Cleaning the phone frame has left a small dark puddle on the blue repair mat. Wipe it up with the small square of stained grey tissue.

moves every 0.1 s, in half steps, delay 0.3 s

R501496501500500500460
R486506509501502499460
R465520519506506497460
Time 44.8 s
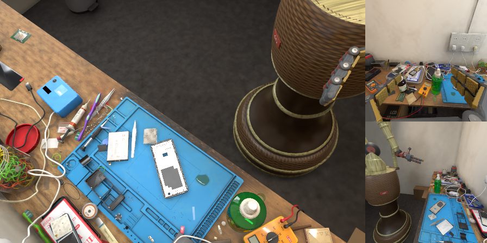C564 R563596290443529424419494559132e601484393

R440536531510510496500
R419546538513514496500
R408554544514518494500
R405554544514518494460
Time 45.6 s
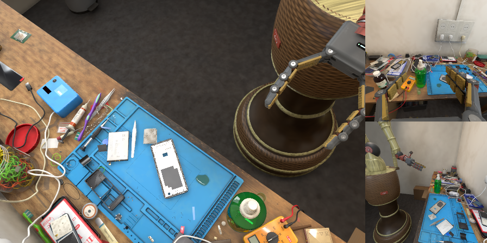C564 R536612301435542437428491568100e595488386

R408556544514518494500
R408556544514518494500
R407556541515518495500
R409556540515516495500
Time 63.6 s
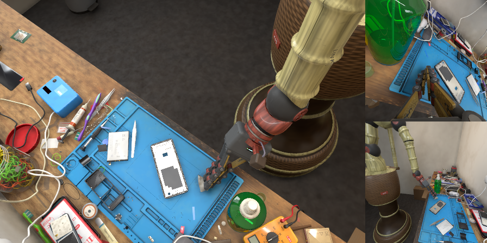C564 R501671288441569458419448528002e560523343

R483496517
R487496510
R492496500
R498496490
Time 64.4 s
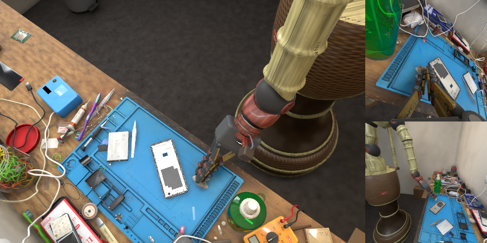C564 R496671291441569458419448528002e557524345

R517496486
R514496491
R507496504
R502496513
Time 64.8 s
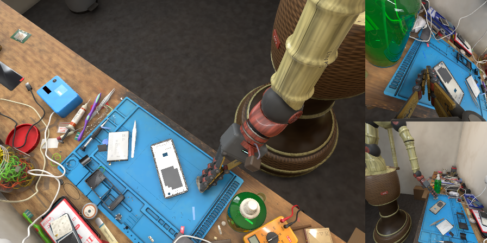C564 R500671286441569458419448528002e559524342

R493496521
R486496523
R481496526
R481496523
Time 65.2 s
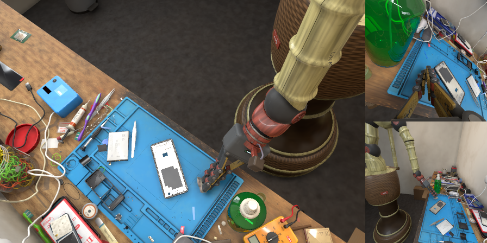C564 R500671287441569458419448528002e559524343

R482496519
R486496509
R491496497
R498496487
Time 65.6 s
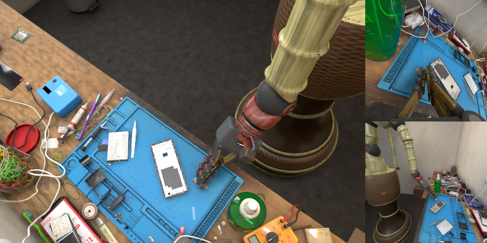C564 R496671292441569458419448527002e556523346

R507496481
R514496477
R518496476
R519496477
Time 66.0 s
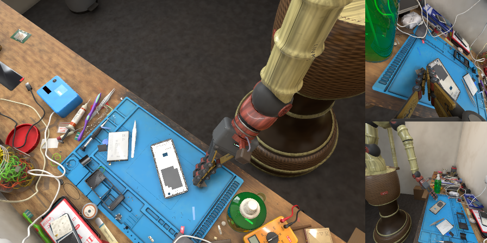C564 R495671289441569458419448528002e556524345

R517496486
R514496491
R507496501
R500496511
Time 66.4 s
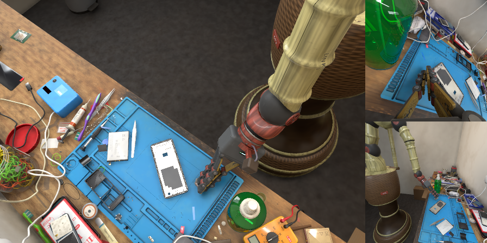C564 R498671285441569458419448528002e559524342

R493496521
R488496524
R484496526
R481496523
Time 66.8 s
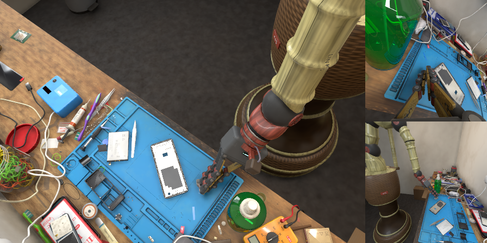C564 R498671286441569458419448528002e558524343

R482496516
R487498507
R494496497
R500496489
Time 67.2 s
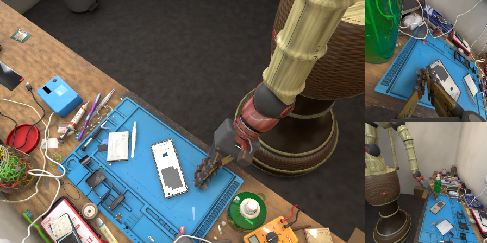C564 R494671290441569458419448527002e556524345

R505494480
R509498479
R514496477
R517496480
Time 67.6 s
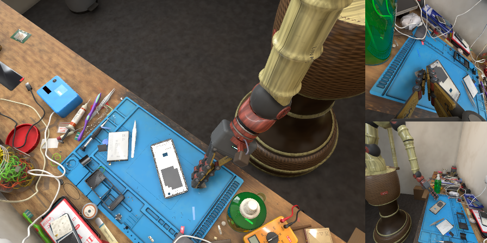C564 R494671288441569458419448528002e556524344

R515494487
R513496496
R508496500
hold
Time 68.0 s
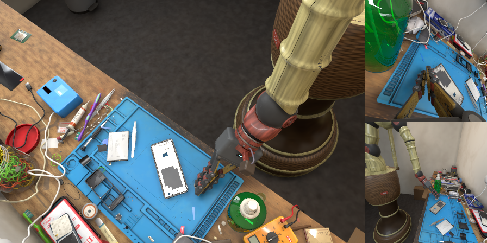C564 R496671284441569458419448528002e558524342

hold
hold
R500496506
R500496511
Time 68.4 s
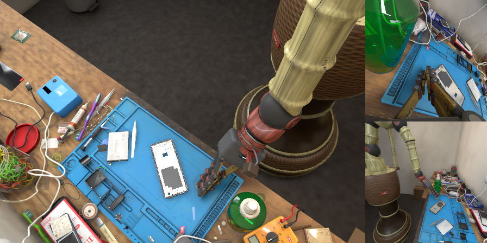C564 R497671284441569458419448528002e558524341

R495496517
R491496521
R486496520
R486498517
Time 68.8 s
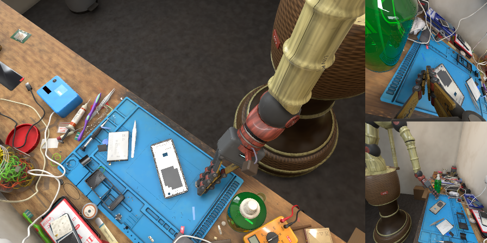C564 R497671285441569458419448528002e558524342

R487496510
R490496504
R494496497
R498498493
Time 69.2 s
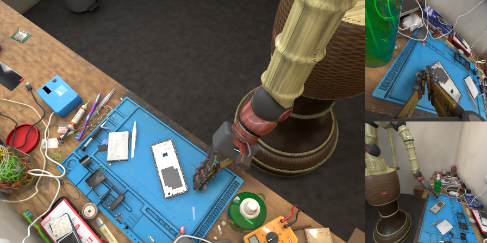C564 R494671288441569458419448528002e555524344

R504496487
R510496484
R514494486
R514496488
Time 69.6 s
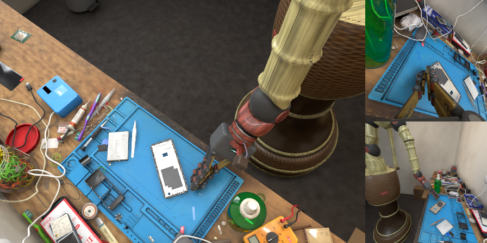C564 R493671287441569458419448528002e555525344

R514494494
R511496500
R509496505
R504496510
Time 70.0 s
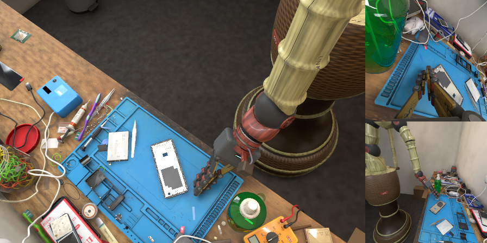C564 R495671284441569458419448528002e557525342

R500496514
R496496516
R492498514
R490496513
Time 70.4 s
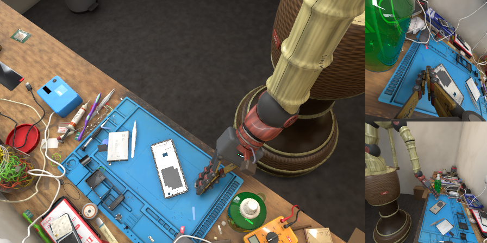C564 R496671285441569458419448528002e557524342

R492496509
R493496504
R497496500
R500496494
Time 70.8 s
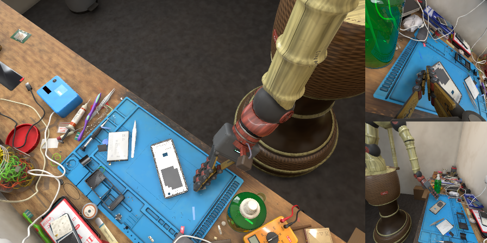C564 R494671287441569458419448528002e556524344

R504496493
R505494491
R504480499
R500462506
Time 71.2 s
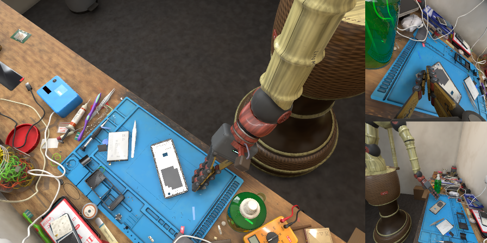C564 R494671286441569458419448528002e556524343

R493446524
R488442541
R481450557
R477464564
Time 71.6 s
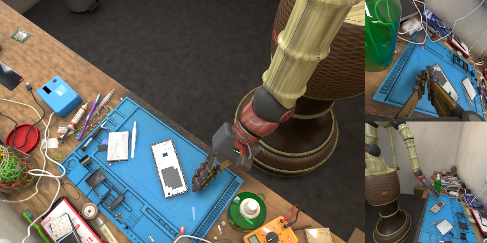C564 R493665287441569458419448528002e557519346

R481480557
R485488544
R489492531
R496492521
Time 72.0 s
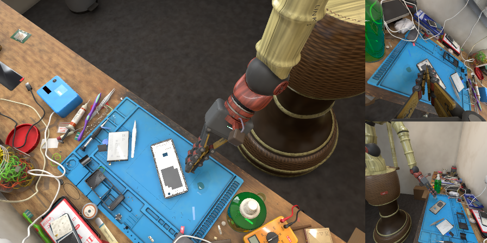C564 R489658299441569458419448527002e557513356

hold
hold
hold
hold
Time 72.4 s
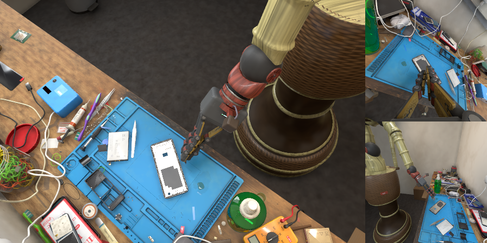C564 R488656303441569458419448528002e565518368

R503496503
R504496504
hold
R503496503
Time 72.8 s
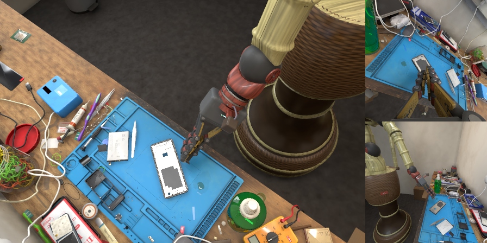C564 R488657303441569458419448528002e565518368

hold
hold
hold
hold
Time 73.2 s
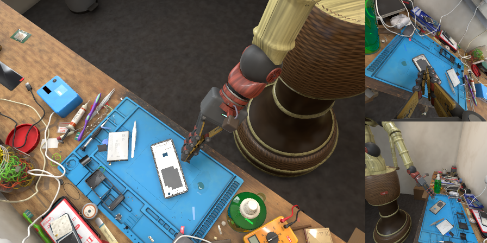C564 R488657303441569458419448528002e566518368

hold
hold
hold
hold
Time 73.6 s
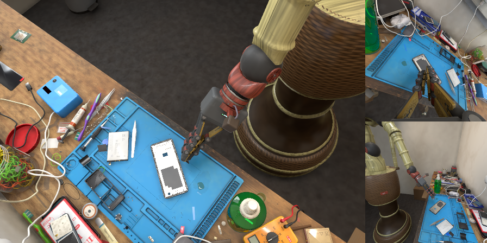C564 R488657303441569458419448528002e566518368

hold
hold
hold
hold
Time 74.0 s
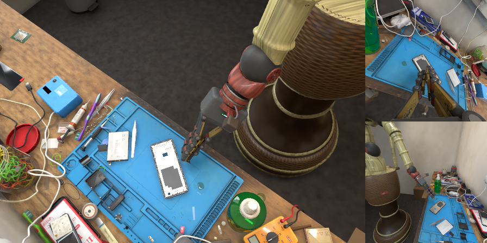C564 R488657303441569458419448528002e566518368

hold
hold
hold
R511496480
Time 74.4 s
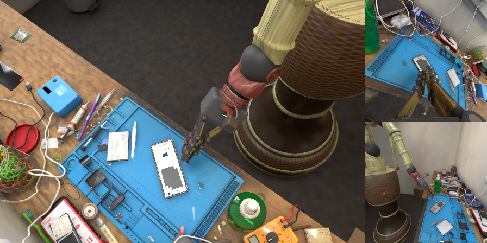C564 R488657303441569458419448528002e566518368

R522500457
R533514434
R535530429
R530544440
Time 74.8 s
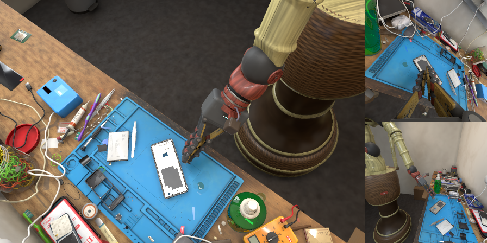C564 R490657299441569458419448528002e566518365

R520550461
R512544484
R506530497
R504514504
